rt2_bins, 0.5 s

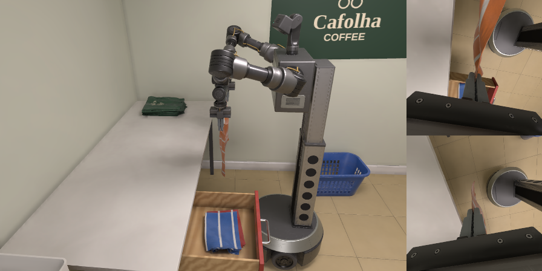R 421 -210 1053, 0 0 -100, -100 -1 0, 2. L 418 216 1042, 0 0 -100, -100 -1 0, 2. Base. Camera 265 1600 1723, 16 -87 -46, -99 -16 -4

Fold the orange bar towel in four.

0 127 126 124 128 128 128 255 128 130 125 135 127 127 255 128 128 128
